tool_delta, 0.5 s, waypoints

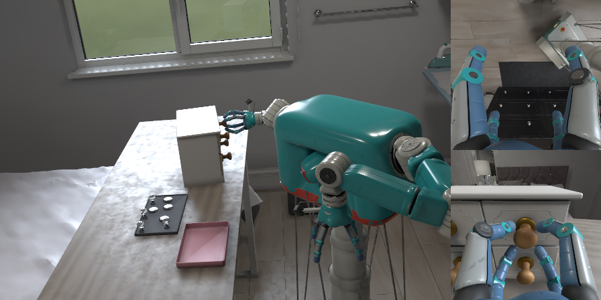R -89 888 2264, -100 0 -9, -6 71 71, 42, tips 0 -28 123, 28 0 123, 0 28 123, -28 0 123. L 193 812 1158, 0 100 0, -65 1 76, 126, tips 0 73 123, 73 0 123, 0 -73 123, -73 0 123. Base. Camera 1065, -4 41 91, 99 11 0

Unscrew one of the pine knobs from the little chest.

R500500499500500630491t500506499i492500498m500492498r508500498 L500500500 B500500500
